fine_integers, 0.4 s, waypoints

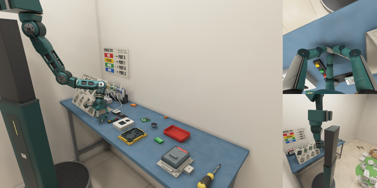R 190 -365 842, 2 1 -100, 96 27 2, 19, tips 0 -18 152, 15 9 152, -15 9 152. Base. Camera -652 -1055 1404, 86 38 -33, 40 -92 0
19018,-36484,84231,18887,24987,249,1888,0,-1800,15231,1532,884,15185,-1518,876,15229,0,0,0

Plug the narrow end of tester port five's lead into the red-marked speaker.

19018,-36484,83431,18902,24973,248,1927,0,-1812,15234,1537,941,15198,-1522,911,15225,1,1,7
